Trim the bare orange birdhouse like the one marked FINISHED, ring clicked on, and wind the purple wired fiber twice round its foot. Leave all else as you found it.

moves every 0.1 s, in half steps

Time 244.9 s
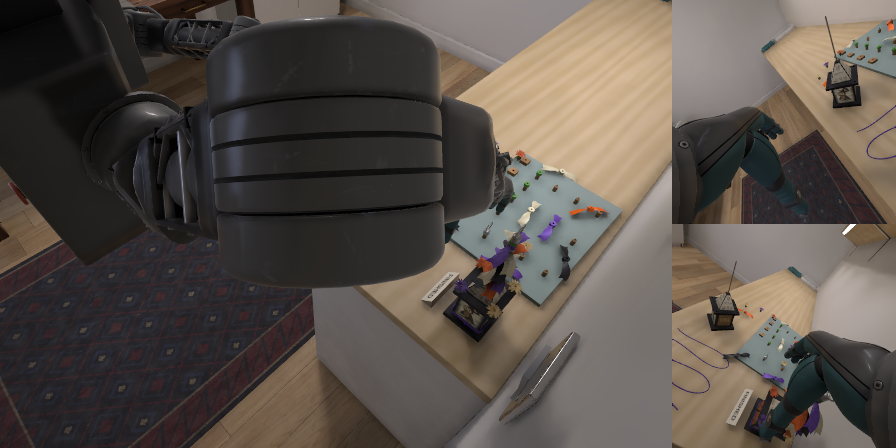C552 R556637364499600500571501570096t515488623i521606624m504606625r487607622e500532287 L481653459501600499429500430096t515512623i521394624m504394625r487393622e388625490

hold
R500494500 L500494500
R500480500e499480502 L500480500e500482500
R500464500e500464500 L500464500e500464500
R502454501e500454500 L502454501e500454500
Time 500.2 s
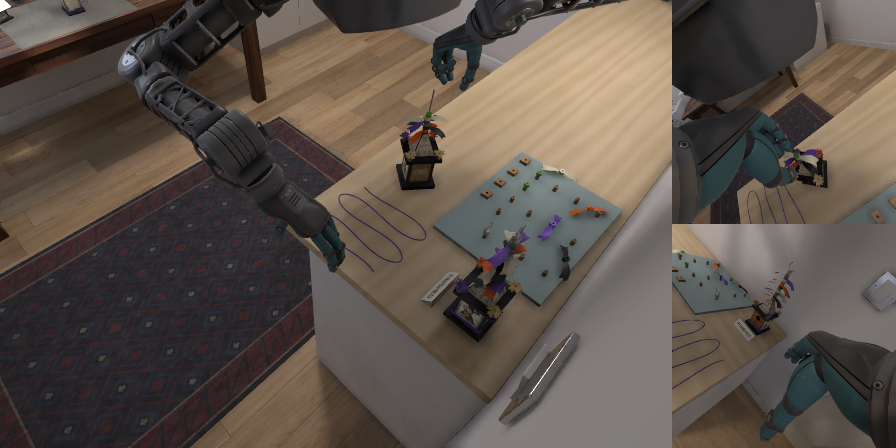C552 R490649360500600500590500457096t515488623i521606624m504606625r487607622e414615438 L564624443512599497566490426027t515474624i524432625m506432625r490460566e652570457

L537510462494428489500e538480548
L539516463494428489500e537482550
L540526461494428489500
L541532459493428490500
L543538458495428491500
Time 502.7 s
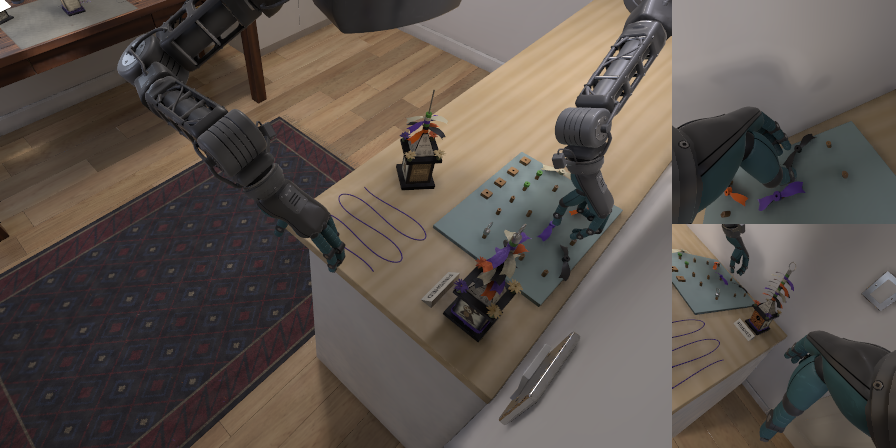C552 R490649360500600500590500457096t515488623i521606624m504606625r487607622e414615438 L628679392480598497420486558027t515474624i524432625m506432625r490460566e663591477

L535540485487450500500
L522530490491464500500
L513520495496480498500
L505512498498492499500
L503504499
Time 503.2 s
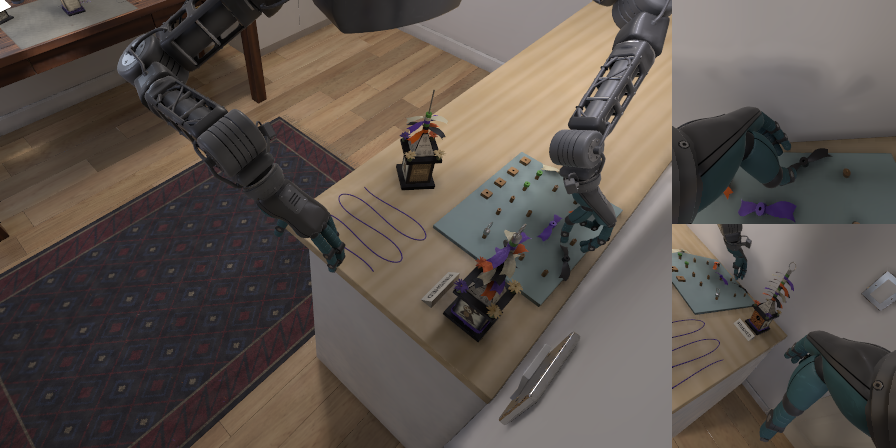C552 R490649360500600500590500457096t515488623i521606624m504606625r487607622e414615438 L634687389483597485407489534027t515474624i524432625m506432625r490460566e660597475

hold
hold
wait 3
L497504497
L494510493
L490518484
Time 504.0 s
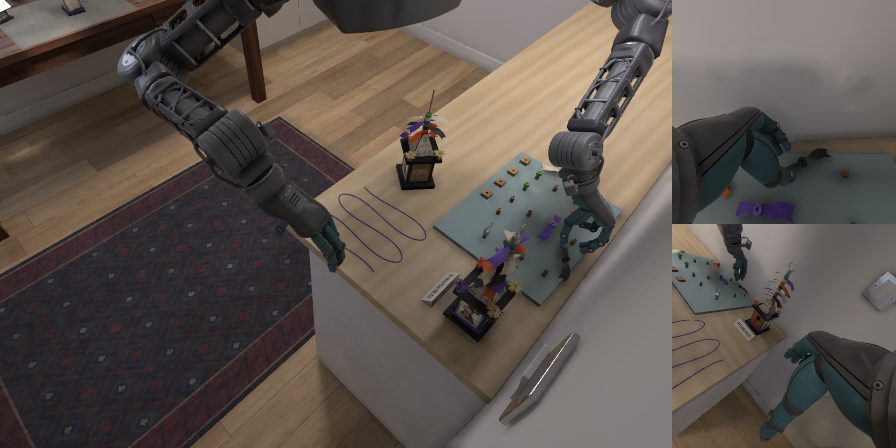C552 R490649360500600500590500457096t515488623i521606624m504606625r487607622e414615438 L634688389483597485407489534027t515474624i524432625m506432625r490460566e660598474

L487524481502502501500
L489526482
L491524487
L496518494
L499510497
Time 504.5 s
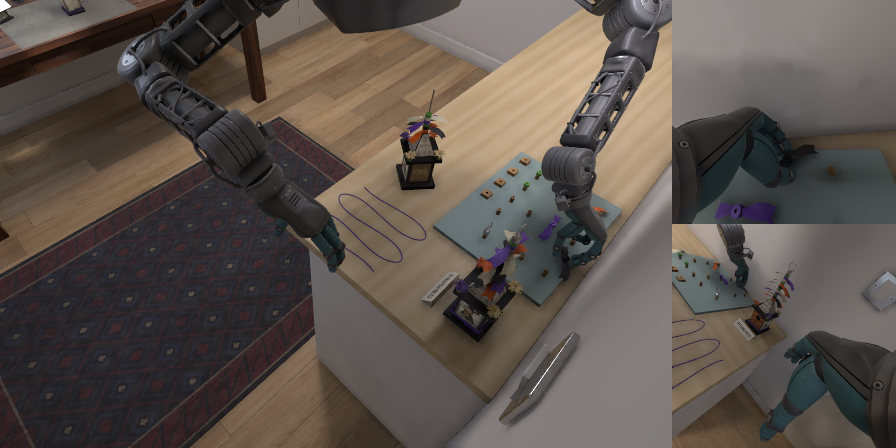C552 R490649360500600500590500457096t515488623i521606624m504606625r487607622e414615438 L631694385482597486407488535027t515474624i524432625m506432625r490460566e656602470

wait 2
L500500500
hold
Lt500495500i500505500m500504500
hold
Lt500495500i500505500m500504500
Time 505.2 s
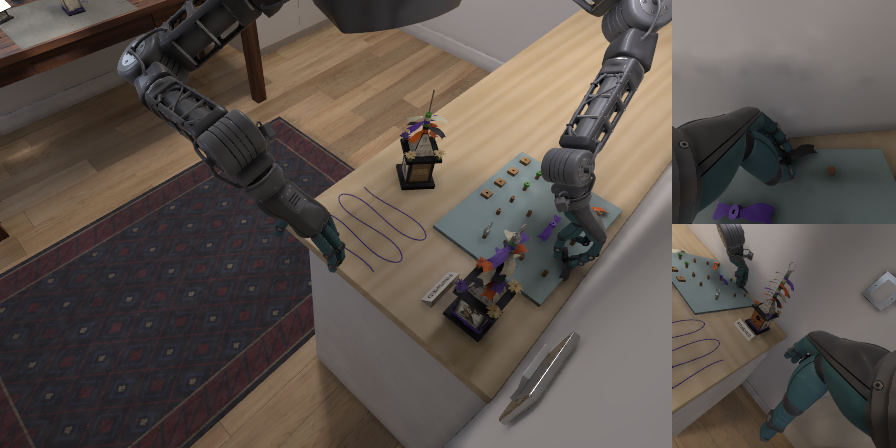C552 R490649360500600500590500457096t515488623i521606624m504606625r487607622e414615438 L631694385482597486407488535019t515470625i524436626m506435625r490460566e655602470

Lt500495500i500506500m500504500
Lt500496500i500505500m500504500
Lt500496500i500506500m500504500
Lt500495500i500506500m500504500
Lt500497500i500504500m500504500
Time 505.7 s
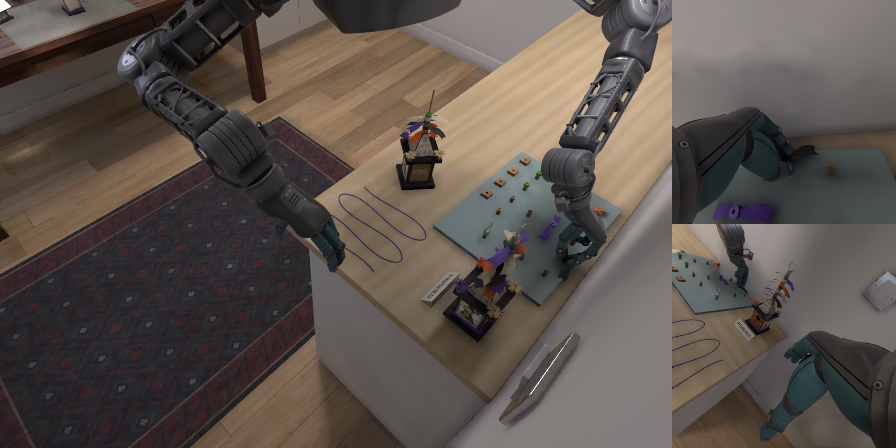C552 R490649360500600500590500457096t515488623i521606624m504606625r487607622e414615438 L631694385482597486407488535009t515466625i524442626m506440625r490460566e655602470

Lt500500499i500501499m500504500
Lt500496499i499504499m500500499
Lt500493498m500500499r500500498
Lr500500497
Lt500495499m500501500
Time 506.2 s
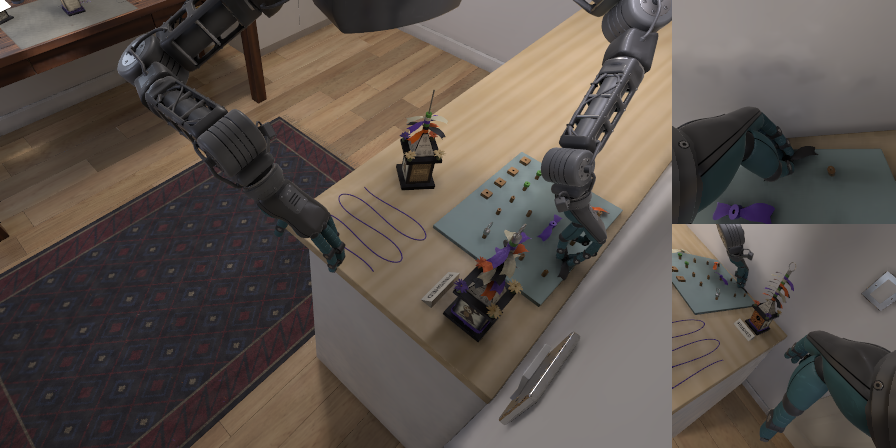C552 R490649360500600500590500457096t515488623i521606624m504606625r487607622e414615438 L631694385482597486407488535008t515465625i524443626m506441625r490460564e655602470

Lr500499498
hold
hold
L500496500
L500490500
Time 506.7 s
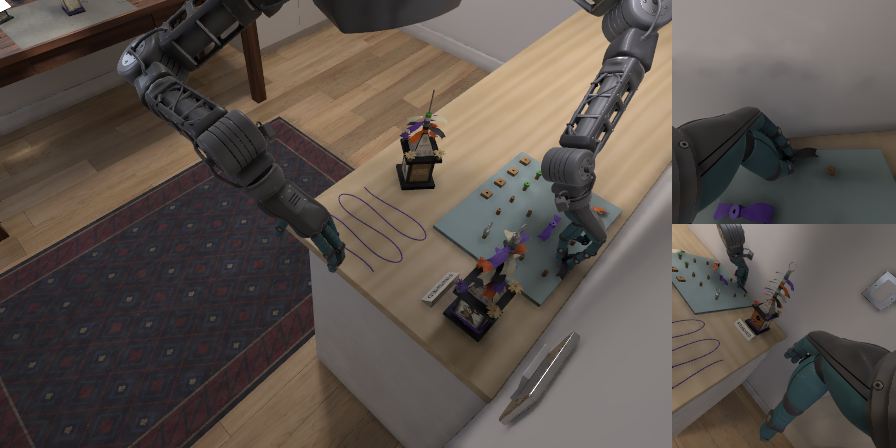C552 R490649360500600500590500457096t515488623i521606624m504606625r487607622e414615438 L631694385482597486407488535007t515465625i524443626m506441625r490459562e656602470

L495478502502504501500e507482499
L489464506504510502500
L474452510510524502500
L457446518518538504500
L441444524524554506500
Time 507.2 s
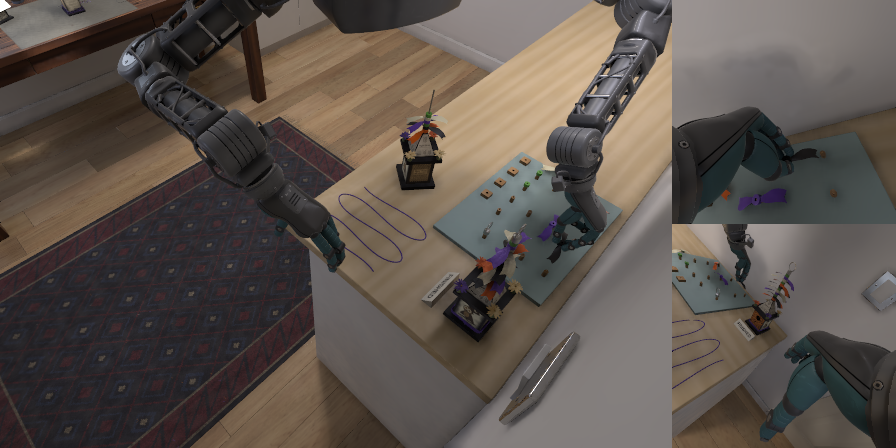C552 R490649360500600500590500457096t515488623i521606624m504606625r487607622e414615438 L624682388479598499417482552007t514465625i524443626m506441625r490459562e659595471

L429444529525564507500e511454496
L423448535525570507500e506454492
L422450537525572507500e500462487
L423454540525572507500e498466486
L425456540524572509500
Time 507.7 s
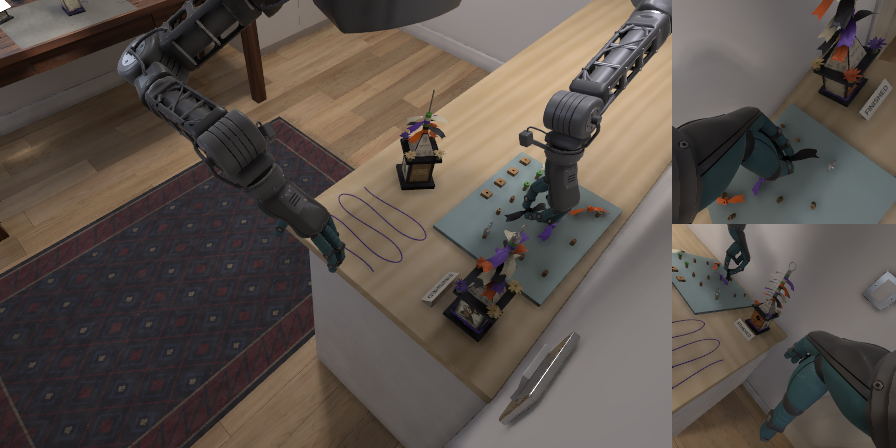C552 R490649360500600500590500457096t515488623i521606624m504606625r487607622e414615438 L604669399484593533465463586007t514465625i524443626m506441625r490459562e660584469

L424460542523574508500
L425462543520574509500t502496499m500502499r500500499
L427460544519574511500
L431458545519572511500e480484471
L435456545517572512500e483482475
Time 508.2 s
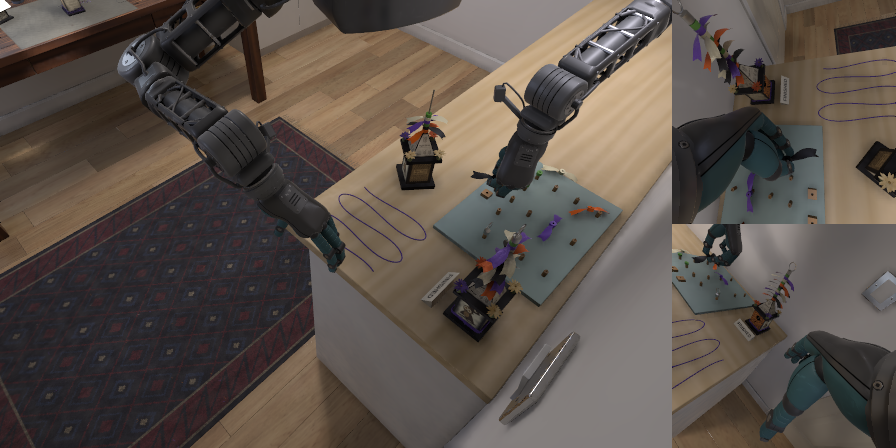C552 R490649360500600500590500457096t515488623i521606624m504606625r487607622e414615438 L585657412507585552528448581007t515464625i524443626m506441625r490459562e656580463

L439454547516574514500
L445450549515574516500
L449444549514574517500
L453440549513572519500
L458438549511572518500
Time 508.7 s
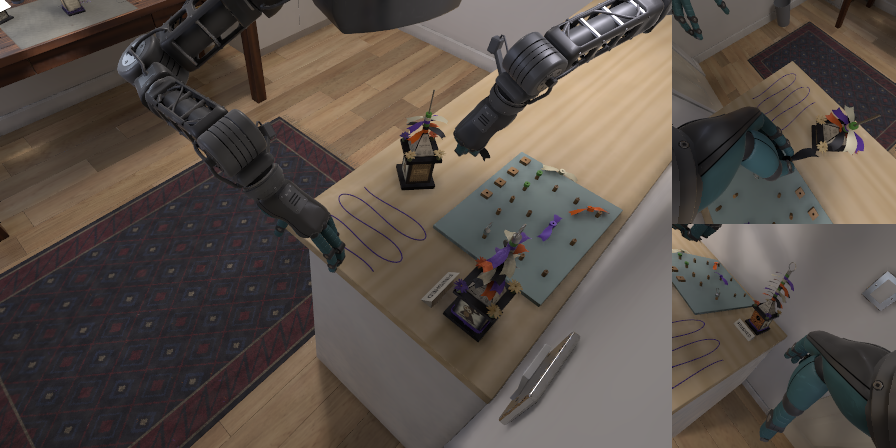C552 R490649360500600500590500457096t515488623i521606624m504606625r487607622e414615438 L572643425529582549578450537007t515464625i524443626m506441625r490459561e652578457

L462436549511572520500e482492481
L464436550510572522500e480492480
L467442549509572524500e477498478
L469450549511572525500e477506478
L470460548510570526500e478514481
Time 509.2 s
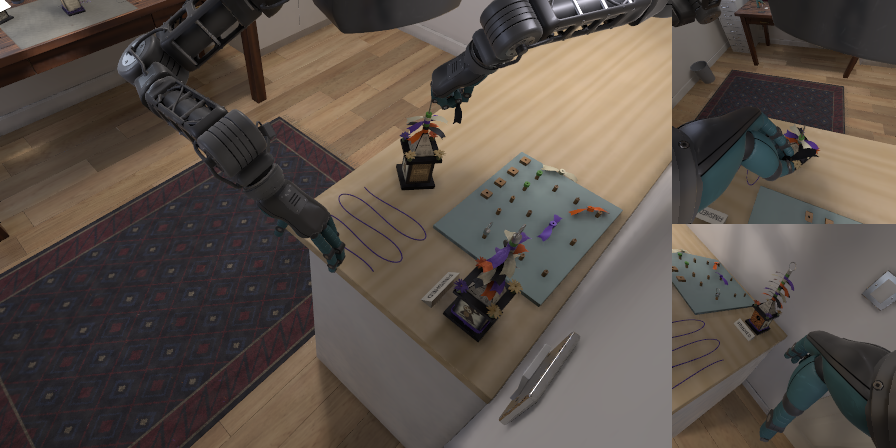C552 R490649360500600500590500457096t515488623i521606624m504606625r487607622e414615438 L563627437539587531591468475007t515464625i524443626m506441625r490459561e646577452

L469470545507568527500e474518479
L469484545506568531500e472526480
L469496545507568532500e472530480
L468504542507566532500
L469512539506562531500
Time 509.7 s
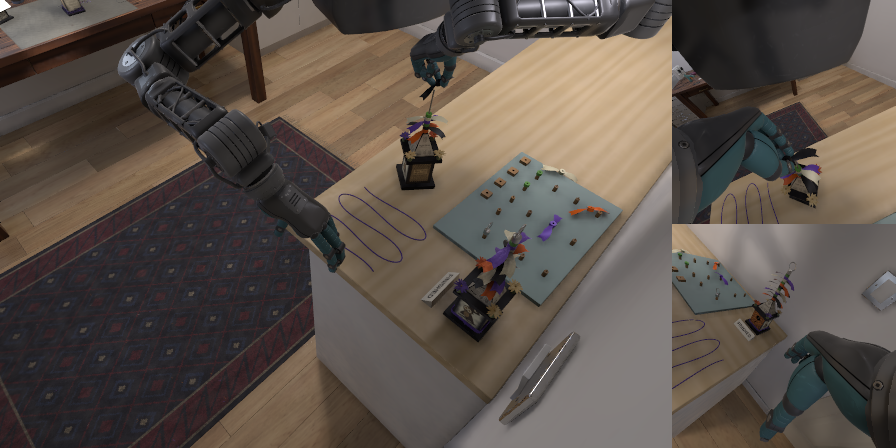C552 R490649360500600500590500457096t515488623i521606624m504606625r487607622e414616438 L554625448526595514564494423007t515464625i524443626m506441625r490459561e639584446

L475516535504550526500
L482516525502538519500
L490514513503522512500
L496510505502508505500
L499506502
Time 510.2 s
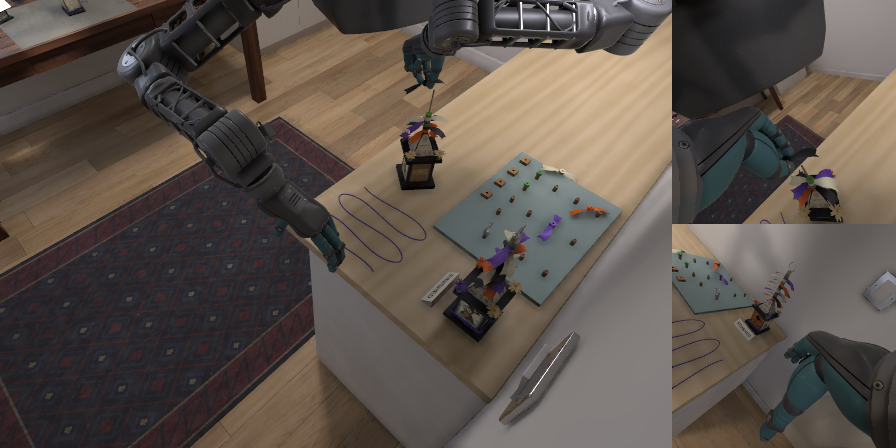C552 R490649360500600500590500457096t515488623i521606624m504606625r487607622e414616438 L550629453517598510544502410007t515464625i524443626m506441625r490459561e634591445

L499502502500500500500
L500500500
hold
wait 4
Re501488503 L507502499e506492505
L514504498
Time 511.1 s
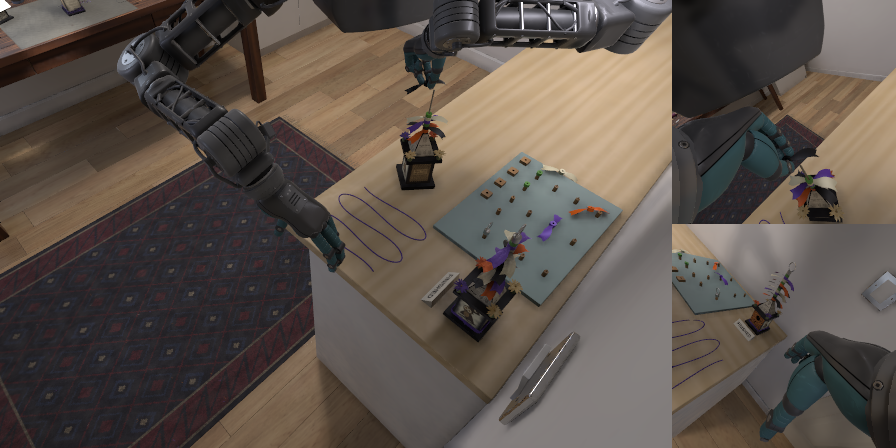C552 R490649360500600500590500457096t515488623i521606624m504606625r487607622e414615438 L551629453517598510544502410007t515464625i524443626m506441625r490459561e635591445

L521506497498500499500
L526510496
L518508499
L506508501
L499508502t500496499i500503499
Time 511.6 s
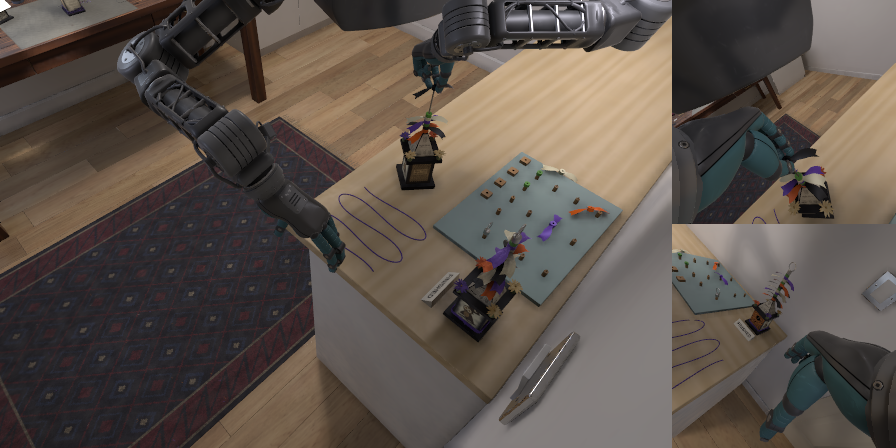C552 R490649360500600500590500457096t515488623i521606624m504606625r487607622e414614438 L555631452517598509544501410007t515464625i524443626m506441625r490459561e638591448

L497508501
L499508502
L500506500
hold
hold
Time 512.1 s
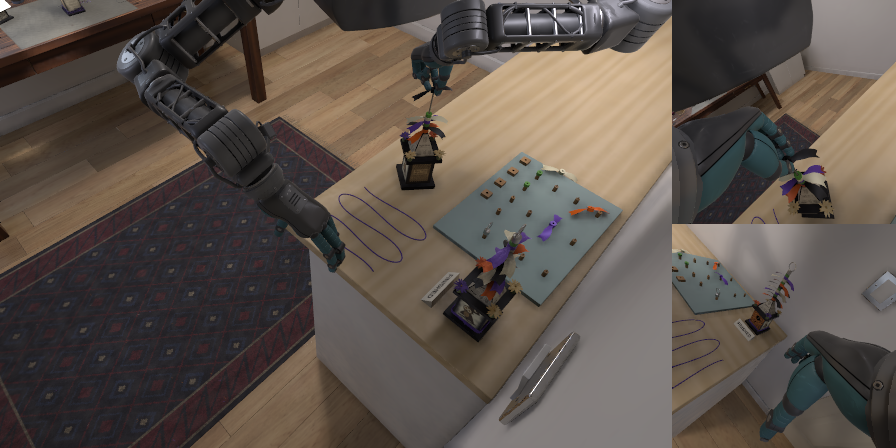C552 R490649360500600500590500457096t515488623i521606624m504606625r487607622e414614438 L555633452517598509544501410006t515464625i524444626m506441625r490459561e638592448

hold
L500504500
L500510500
L500524500
L501538498
L501548498
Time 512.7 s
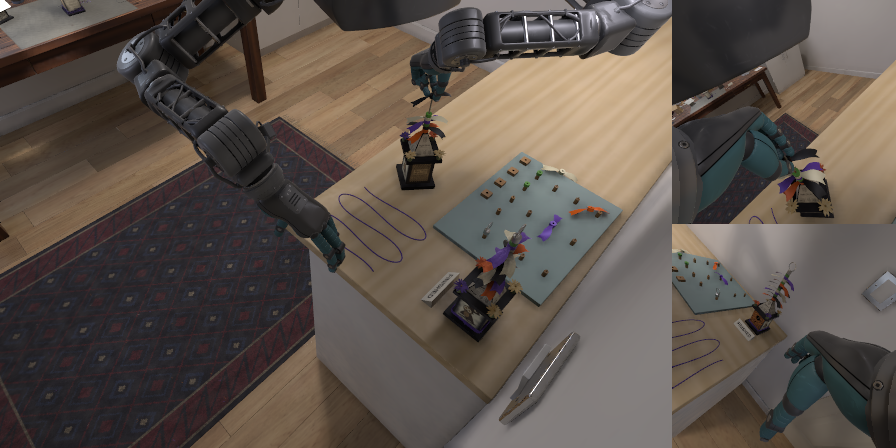C552 R490649360500600500590500457096t515488623i521606624m504606625r487607622e414614438 L555638452517598509544501410006t515464625i524444626m506441625r490459561e638594449

L500550500
L500540500
L500526500
L500512500
hold
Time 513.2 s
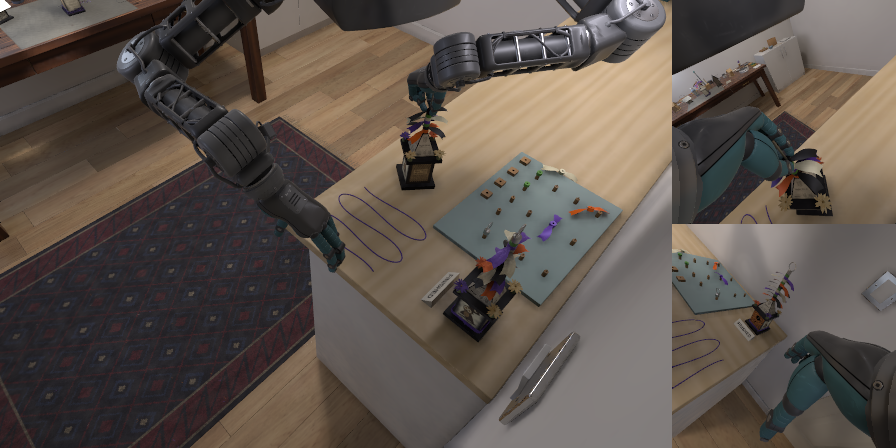C552 R490649360500600500590500457096t515488623i521606624m504606625r487607622e414614438 L555647452517598510544501410006t515464625i524444626m506441625r490459561e638598450

hold
hold
Lt501498500i500501500m500501500
Lt500499500i500501500m500501500
Lt500502500i500498500m500498500
Lt500504500i500496500m500495500
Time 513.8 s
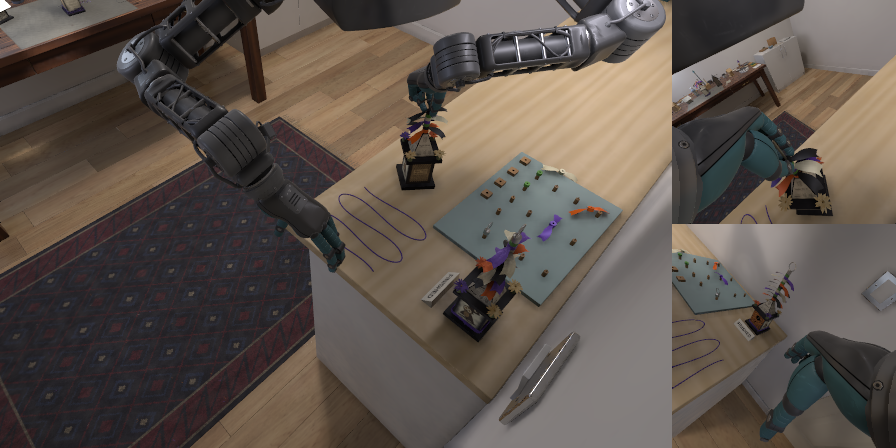C552 R490649360500600500590500457096t515488623i521606624m504606625r487607622e414614438 L555647452517598509544501410009t515466625i524443626m506441625r490459561e638598450

Lt500510500i501485500m500489500r500500501
Lt500509499i499489499m500492500r500501503
Lt500506499i499493499m500496500
Lr500501503
hold
hold
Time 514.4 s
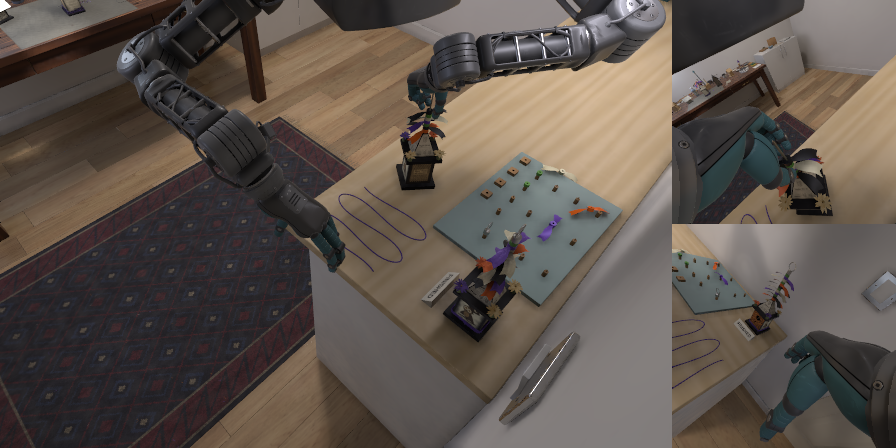C552 R490649360500600500590500457096t515488623i521606624m504606625r487607622e414614438 L555647452517598509544501410027t515475624i524432625m506432625r490460565e638598450

L500496500r500500501
L500492500
L500480500e502488496
L500462500i500501500e503476493
L501442498
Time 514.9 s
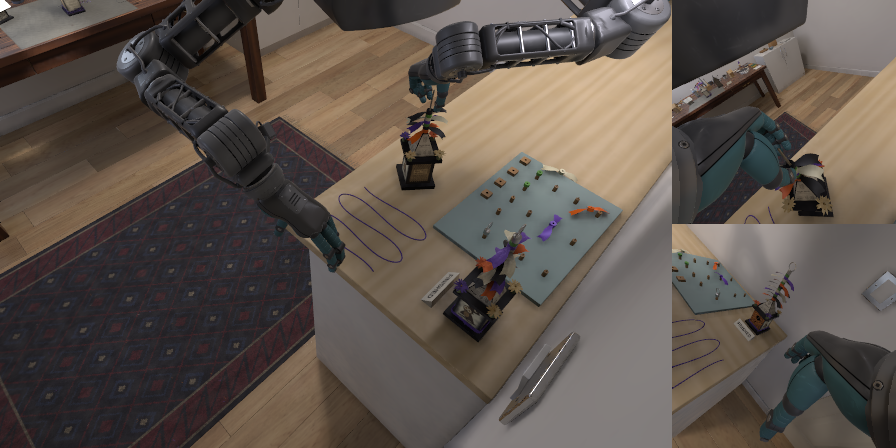C552 R490649360500600500590500457096t515488623i521606624m504606625r487607622e414614438 L555641452517598509544501410027t515475624i524432625m506432625r490460566e638596449

L504426495500496500500
L512426488495488496500
L525440474490476489500
L537462457483462484500
L549484445477448478500
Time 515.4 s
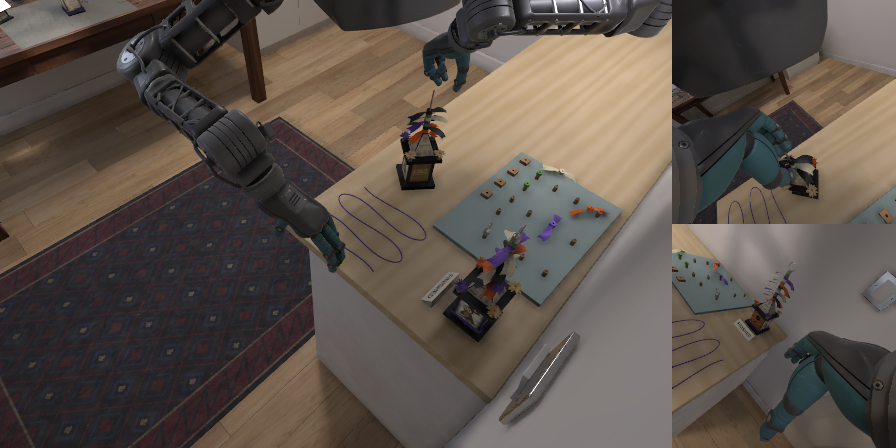C552 R490649360500600500590500457096t515488623i521606624m504606625r487607622e414614438 L562626445524597505562488422027t515475624i524433625m506432625r490460566e643586450

L561498438471440476500e552456539
L569504435471436476500e554458546
L571510436471434478500e550468549
L572514438470434480500e544476549
L574520444467436481500e539480549
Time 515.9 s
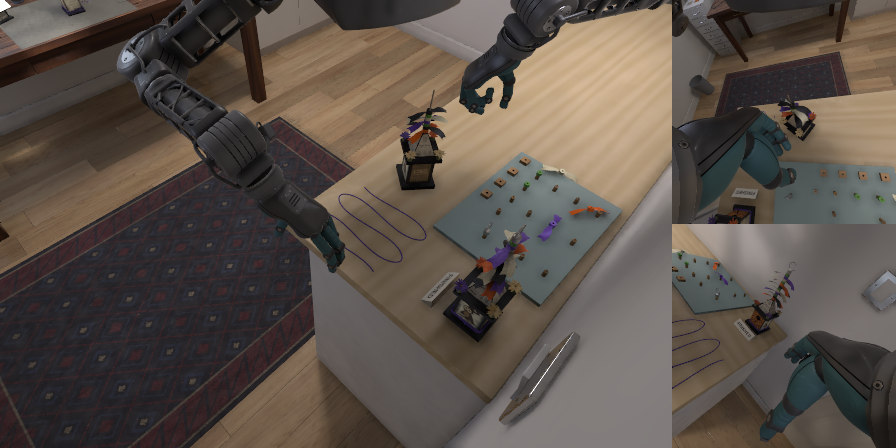C552 R490649360500600500590500457096t515488623i521606624m504606625r487607622e414614438 L581628428543590501588458477027t515475624i524433625m506432625r490460566e656577462

L574524448466436482500
L572532454463436485500
L571540460460438486500
L572548467457440487500
L575552470455440488500
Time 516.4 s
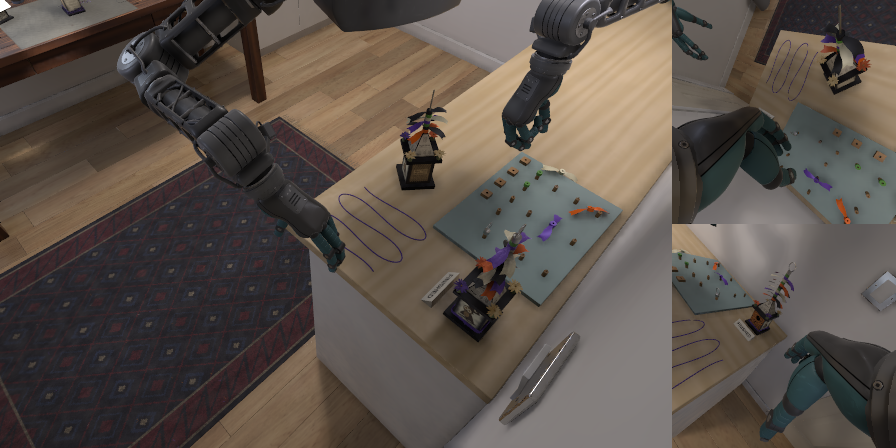C552 R490649360500600500590500457096t515488623i521606624m504606625r487607622e414615438 L601638417555584499576451544027t515475624i524433625m506432625r490460566e665576476

L577558476452442494500
L579560481449446497500
L584564485447448500500
L588566490443452505500
L593570498441456513500
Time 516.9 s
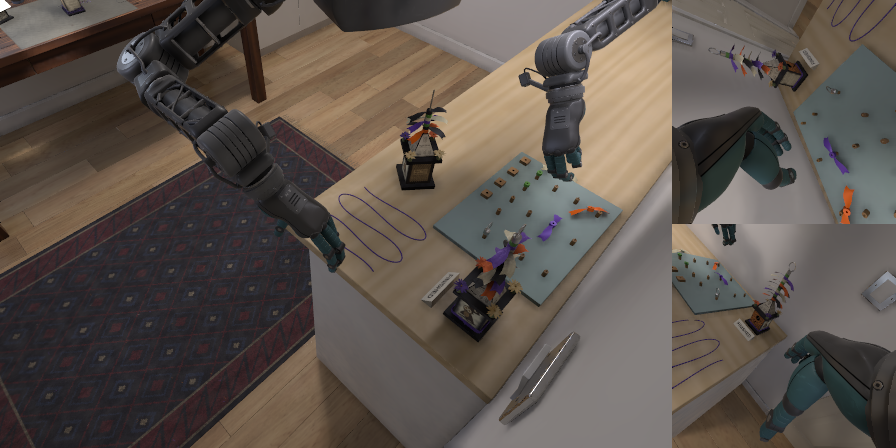C552 R490649360500600500590500457096t515488623i521606624m504606625r487607622e414615438 L624654412557581487542485590027t515475624i524433625m506432625r490460566e671587496

L600572508440462521500
L598572516443470529500e500516612
L591570522451480535500e495504597
L584568523458488538500e492502575
L572560524471494540500e491502558
